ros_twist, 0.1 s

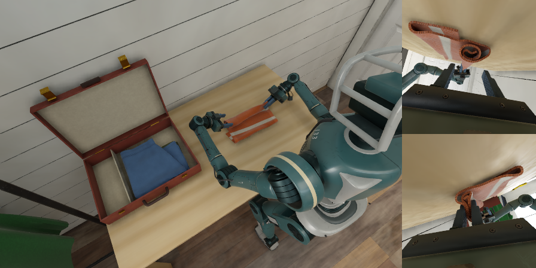R 522 -132 33, 1 85 -53, -96 15 22, 11. L 532 127 70, -1 -86 -50, 100 -1 0, 64. Base. Camera -37 514 1006, 51 -20 -84, -49 -87 -9

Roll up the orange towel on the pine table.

right_twist: {linear: {x: 0.000, y: 0.000, z: 0.000}, angular: {x: 0.00, y: 0.00, z: 0.00}}
right_gripper: {position: 0.008}
left_twist: {linear: {x: 0.001, y: -0.025, z: -0.009}, angular: {x: 0.02, y: 0.11, z: 0.05}}
left_gripper: {position: 0.064}
cmd_vel: {linear: {x: 0.000, y: 0.000}, angular: {z: 0.00}}
